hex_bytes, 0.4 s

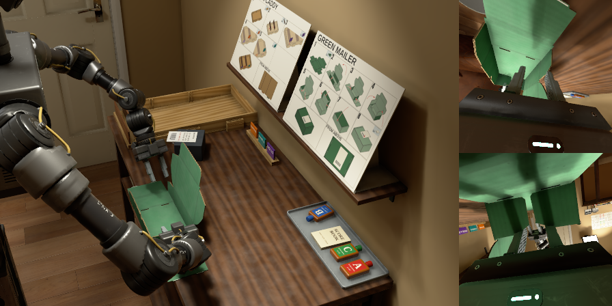R -187 1125 1282, -37 35 86, -92 1 -39, 37. L -251 1108 1537, 33 79 -52, 84 0 54, 41. Base. Camera 1969, 0 55 84, 100 0 0

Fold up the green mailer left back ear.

800800800800800800A8D8928279F28077F2802AD5800800800
